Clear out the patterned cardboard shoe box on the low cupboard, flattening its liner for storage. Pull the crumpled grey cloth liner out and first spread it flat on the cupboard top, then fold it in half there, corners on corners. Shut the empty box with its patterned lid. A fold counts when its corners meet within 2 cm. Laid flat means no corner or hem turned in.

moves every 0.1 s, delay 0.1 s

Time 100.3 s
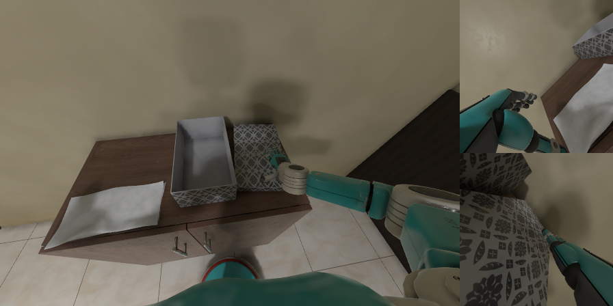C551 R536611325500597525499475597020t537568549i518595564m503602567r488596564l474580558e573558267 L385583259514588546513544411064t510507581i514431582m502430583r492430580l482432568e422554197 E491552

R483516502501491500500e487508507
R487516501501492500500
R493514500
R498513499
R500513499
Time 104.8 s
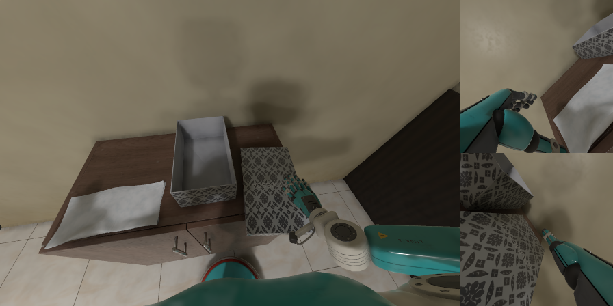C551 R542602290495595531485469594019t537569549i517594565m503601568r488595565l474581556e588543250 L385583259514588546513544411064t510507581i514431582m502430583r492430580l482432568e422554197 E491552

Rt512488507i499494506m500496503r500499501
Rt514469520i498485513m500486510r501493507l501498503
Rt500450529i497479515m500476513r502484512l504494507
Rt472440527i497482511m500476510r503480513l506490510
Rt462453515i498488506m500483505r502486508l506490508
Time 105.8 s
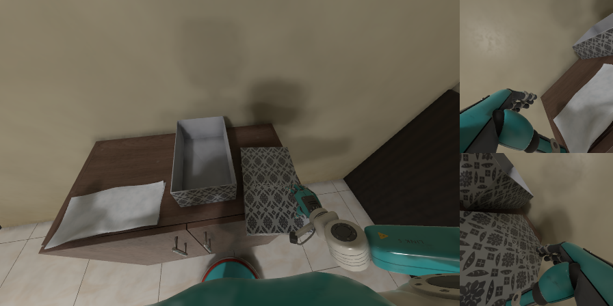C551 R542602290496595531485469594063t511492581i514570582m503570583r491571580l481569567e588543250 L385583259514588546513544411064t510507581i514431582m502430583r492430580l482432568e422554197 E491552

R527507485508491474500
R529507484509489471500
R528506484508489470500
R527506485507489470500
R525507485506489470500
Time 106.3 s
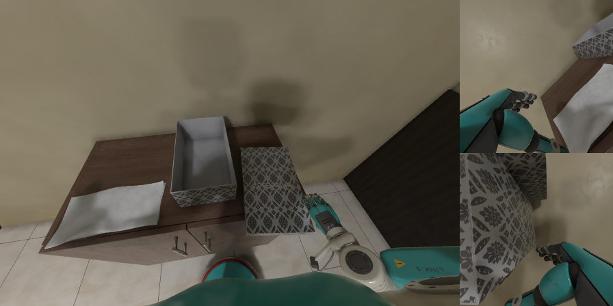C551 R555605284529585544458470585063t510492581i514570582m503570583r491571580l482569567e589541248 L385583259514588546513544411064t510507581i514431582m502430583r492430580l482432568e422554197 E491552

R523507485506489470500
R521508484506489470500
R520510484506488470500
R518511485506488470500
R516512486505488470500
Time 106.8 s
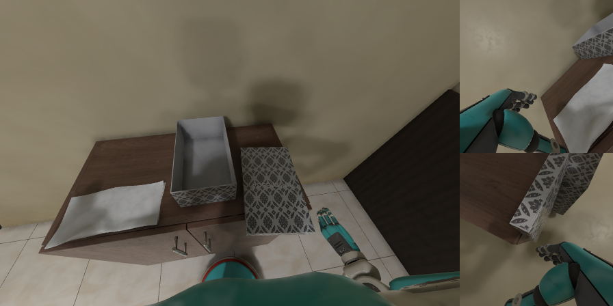C551 R568609277557555562430492571063t510492581i514570582m503570583r491571580l482569567e588545245 L385583259514588546513544411064t510507581i514431582m502430583r492430580l482432568e422554197 E491552

R513512487505488470500
R511513487505488470500
R508512488506487470500e491519496
R505511489506487471500
R503508491506487471500
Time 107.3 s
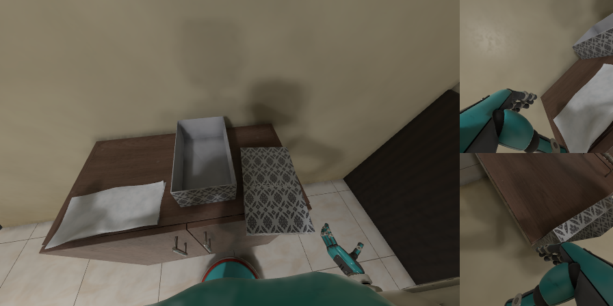C551 R574614270560514579421528554063t510492581i514570582m503570583r491571580l482569567e585554242 L385584259514588546513544411064t510507581i514431582m502430583r492430580l482432568e422555197 E491552

R501506491506487471500
R498504491506487472500
R496503492507486472500
R493503494507486473500
R491503495508486473500
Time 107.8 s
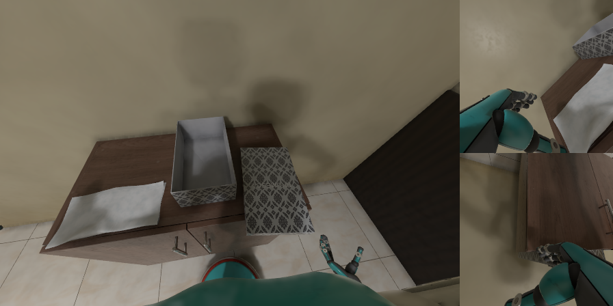C551 R573617266532475591435565540063t510492581i514570582m503570583r491571580l482569567e581562239 L385584260514588546513544411064t510507581i514431582m502430583r492430580l482432568e422555197 E491552

R489503495508485474500
R487503496509485474500
R485503497510485475500
R483503498510485476500
R481503500511484476500
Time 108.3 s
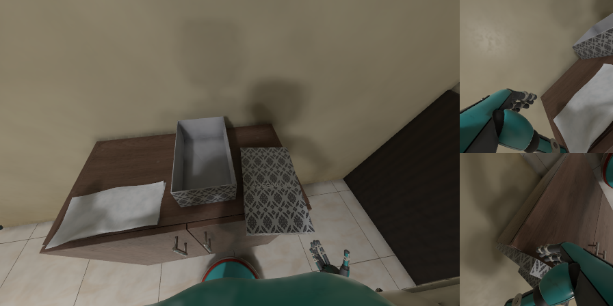C551 R565618264490455589460583538063t510492581i514570582m503570583r491571580l482569567e577567238 L385584260514588546513544411064t510507581i514431582m502430583r492430580l482432568e422555197 E491552

R479504502511484477500
R483504502509487483500
R491502501505494492500
R498500500
R501500499500500500500
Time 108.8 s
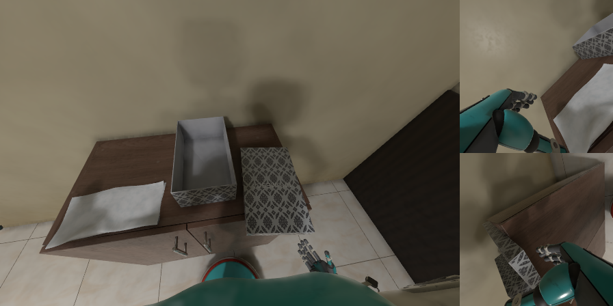C551 R556619265460450576476586544063t510492581i514570582m503570583r491571580l482569567e574570239 L385584259514588546513544411064t510507581i514431582m502430583r492430580l482432568e422555197 E491552

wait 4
R500500500
hold
hold
hold
R494500514t500509501i500495501m500495500r500494500l500496502
R487499527
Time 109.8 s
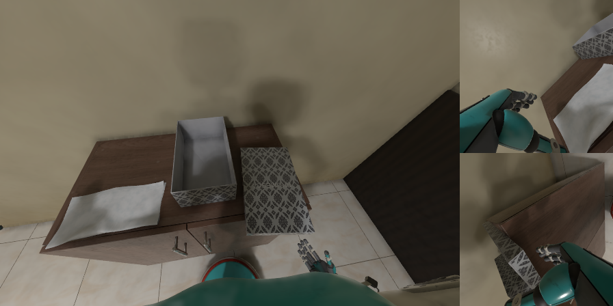C551 R556619265460450577476586544063t510492581i514570582m503570583r491571580l482569567e573570239 L385584260514588546513544411064t510507581i514431582m502430583r492430580l482432568e422555197 E491552

R485498530t500508501i500494500m500495500r500495500
R487497525t499506500i500496500m500495500r500495500l500494503
R490495518t499505500i500496500m500495500r500494500l500487503
R493494512t500505500i500495500m500495500r500495500l500489502
R496494507t500505500m500495500r500495500
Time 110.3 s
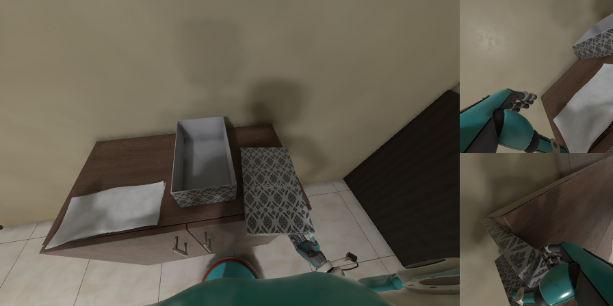C551 R549618277460450577476587544048t510504582i514561583m503562583r491561580l481560572e575569244 L385584259514588546513544411064t510507581i514431582m502430583r492430580l482432568e422555197 E491552

R499495504t500505500i500496500m500495500r500495500l500496500
Rt500504500i500496500m500495500r500495500l500494500
Rt500504500i500495500m500495500r500495500
Rt500504500i500496500m500495500r500495500l500495500
Rt500504500i500495500m500495500r500495500l500495500
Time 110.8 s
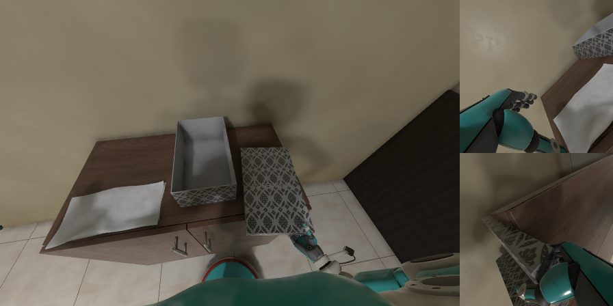C551 R548616280460450577476587544036t510510582i514555583m503555583r491554580l481549572e576567246 L385584259514588546513544411064t510507581i514431582m502430583r492430580l482432568e422555197 E491552

Rt500504500i500495500m500495500r500495500l500495500
Rt500499500i500495500m500495500r500495500l501495500
Ri500494500m500495500r500495500l501500500
Ri500494500m500495500r500495500
Ri500494500m500495500r500495500
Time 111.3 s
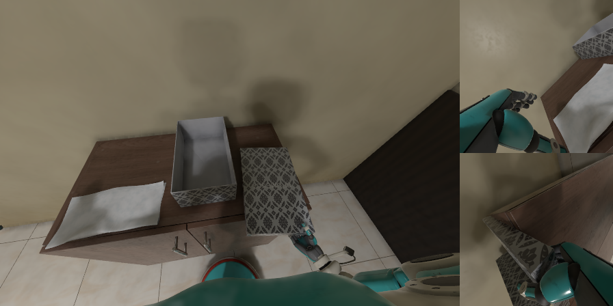C551 R548616280460450577476587544026t510511582i514547583m503547583r491546580l482543572e576567246 L385584259514588546513544411064t510507581i514431582m502430583r492430580l482432568e422555197 E491552

Ri500494500m500495500r500495500
Ri500494500m500495500r500495500
Ri500494500m499495500r500495500
Ri500494500m499495500r500495500
Ri500494499m500494500r500495500
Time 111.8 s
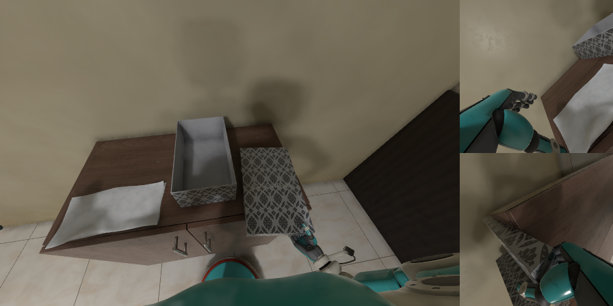C551 R548616280460450577476587544017t510511582i514537583m503539583r491538580l482544572e576567246 L385584259514588546513544411064t510507581i514431582m502430583r492430580l482432568e422555197 E491552

Rt500503500i500497499m500497500r500493500
Rt501513497i500494497m500498498
Rt502522494i499490495m500497497l500499500
Rt503525491i499487493m501495496r502495497
Rt501516494i499487493m501497498r502493496
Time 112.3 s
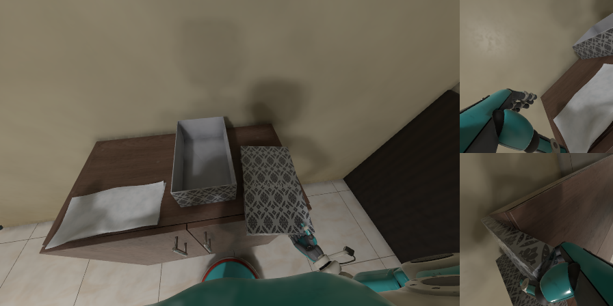C551 R548616280460450577476587544003t510520580i513533582m502533581r491532581l481544572e576567246 L385584259514588546513544411064t510507581i514431582m502430583r492430580l482432568e422555197 E491552

Rt501515495i499484492m500495499r502493496l501499500
R500499500500500500500r501495497l500498500
Rt501516494
Rt500518493i498486492m501498499r501498499
R501500499r501499500l501498500
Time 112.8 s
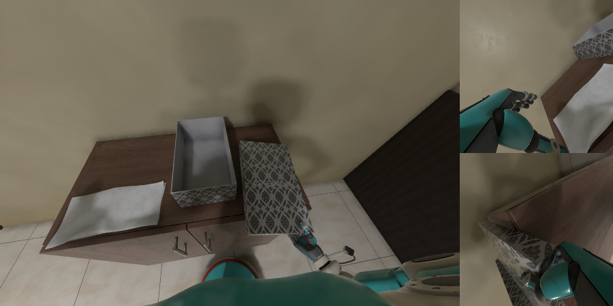C551 R548616280460450577477587544000t511521581i514531582m502530581r492527578l481542572e576567246 L385584259514588546513544411064t510507581i514431582m502430583r492430580l482432568e422555197 E491552

hold
Rt499514495i498488494
R501491499t499511497i499490495m500499499r500499500
R502476499e516480506
R501464500500499500500l500499500
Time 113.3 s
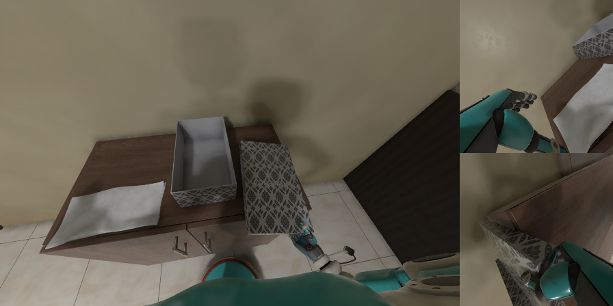C551 R548615280460450577477587544000t511521581i514531582m503531581r492528579l482541572e577566246 L385584259514588546513544411064t510507581i514431582m502430583r492430580l482432568e422555197 E491552

R500461501t499511496m500498499
R496461502501498499500t499514495i499488494
R493462504501497499500t499516494i499486493m500497498r501498499l500499500
R490463507501496498500t500518493i499485492m500496498l500498499
R488464508501496498500i498486492m500496497
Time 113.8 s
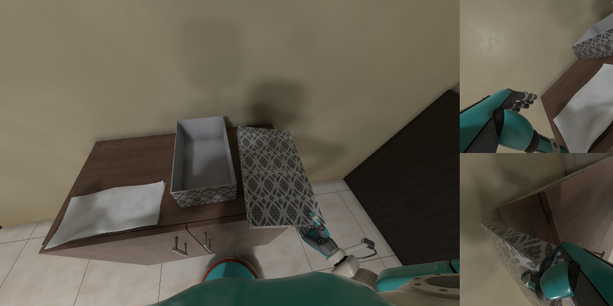C551 R547595281457451576477587543000t511521581i514531582m503530581r492528579l482540572e586550248 L385583259514588546513544411064t510507581i514431582m502430583r492430580l482432568e422554197 E491552

R490472505500497499500t500518492m500497498r500499499
R495485502500498500500l501500500
hold
hold
Rr500500501
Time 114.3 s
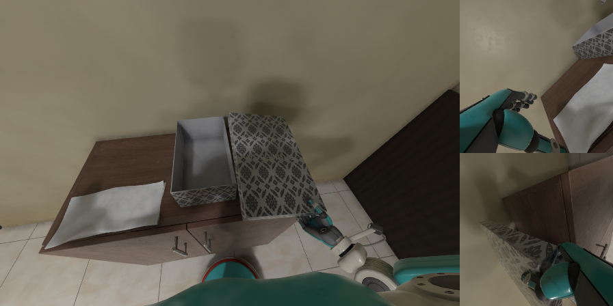C551 R543584284452452574477588542000t511521581i514531582m502530580r492528579l482540572e589540248 L385583259514588546513544411064t510507581i514431582m502430583r492430580l482432568e422554197 E491552

R498500499501500500500
R483499502
R466497506501499499500t499517493i498487493r500498499
R458496508501499498500
R456496507501498498500
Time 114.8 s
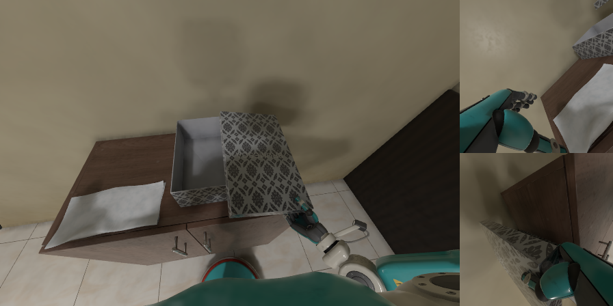C551 R535584285452452573477588542000t511521581i514531582m502530580r492528580l482540572e588545249 L385583259514588546513544411064t510507581i514431582m502430583r492430580l482432568e422554197 E491552

R456496507501498498500
R457497507
R460499506501499498500e478530513
R463502504e475528513
R466506502
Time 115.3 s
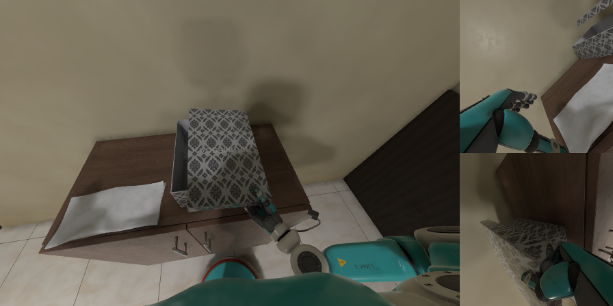C551 R511583290448453571480588543000t511521581i514531582m502530580r492528580l482540572e579560254 L385584259514588546513544411064t510507581i514431582m502430583r492430580l482432568e422554197 E491552

R472508501
R484505500500499500500
R495502499t497510497i499490495m501498499r500499500l500501500
R501500499
hold
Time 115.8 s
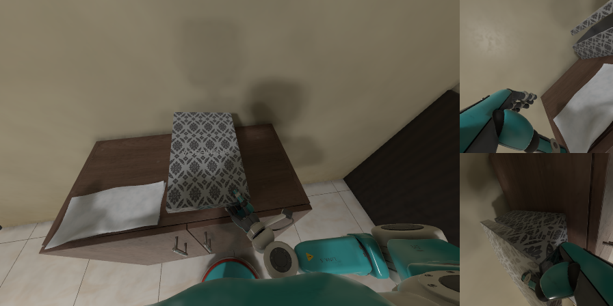C551 R501585290447454571480588543000t510521581i514531582m502530580r492528580l482540572e570569256 L385584259514588546513544411064t510507581i514431582m502430583r492430580l482432568e422555197 E491552

Rt498511496m500499499
hold
R501501499
R500506499
R500512499501501500500
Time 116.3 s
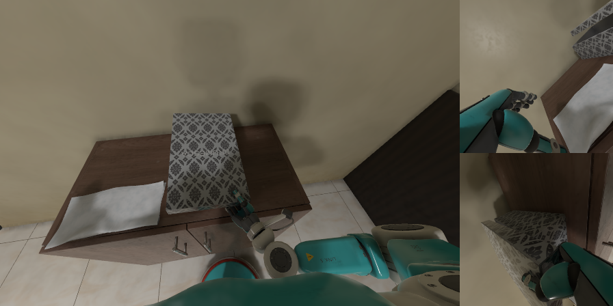C551 R501586290447454571480588542000t509521581i513531582m502530580r491528580l481541572e570569256 L385584259514588546513544411064t510507581i514431582m502430583r492430580l482432568e422555197 E491552

R499514499
R498513499
R495508498501500500500
R493503498
R494501498501500498500
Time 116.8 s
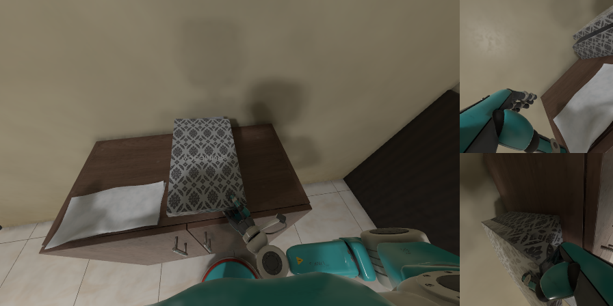C551 R499592290447453571481588544000t509521581i513531582m502530580r491528580l481541572e567572255 L385584259514588546513544411064t510507581i514431582m502430583r492430580l482432568e422555197 E491552

R496502499501500497500
R498504499502501496500
R500505499503501495500
R501507499503500494500
R501508500503500495500
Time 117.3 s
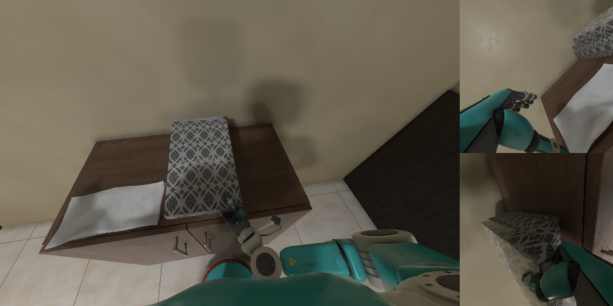C551 R497594289445455570486588546000t509521581i513531582m502530580r491528580l481541572e565574255 L385584259514588546513544411064t510507581i514431582m502430583r492430580l482432568e422555197 E491552

R501505500503500497500
hold
R501500499
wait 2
R501499499500500500500t499505499i500495498
Rt500501500i500499500m500499500r500499500
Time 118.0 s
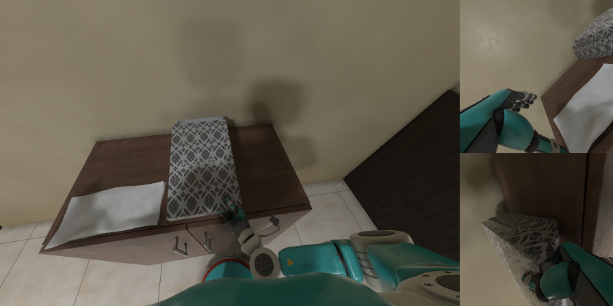C551 R497596290443455569491587549000t509521581i513531582m502530580r491528580l481541572e564575255 L385584259514588546513544411064t510507581i514431582m502430583r492430580l482432568e422555197 E491552

Rt500498500i500502500m500502500r500502500l500502500
Rt500496500i500504500m499505500r500504500l500504500
Rt500490500i499514500m499516501r500513500l500508500
Rt500475500i499535498m499525502r499532500l499519499
Ri501535495m500526502r499530500l499518499
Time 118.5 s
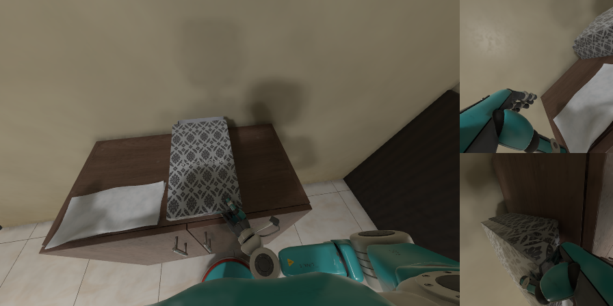C551 R497596289443456569491587549011t510516581i512536583m502536580r491533580l481545572e564575255 L385584259514588546513544411064t510507581i514431582m502430583r492430580l482432568e422555197 E491552

Rt500489500i502521498m501518501r501521499l500513498
Ri502504500m501509500r501509499l502505498
Ri501497502m501504500r501503500l502502499
hold
R501501500i500498501
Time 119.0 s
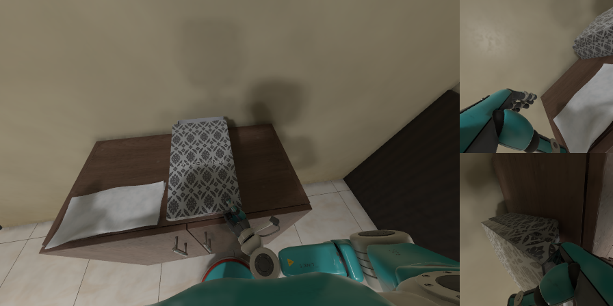C551 R497596290443456569491587549057t509497582i514566582m502563583r491564580l482563571e564575255 L385584259514588546513544411064t510507581i514431582m502430583r492430580l482432568e422555197 E491552

R501502500
R501502499
R501503499
R501503499
R501502499
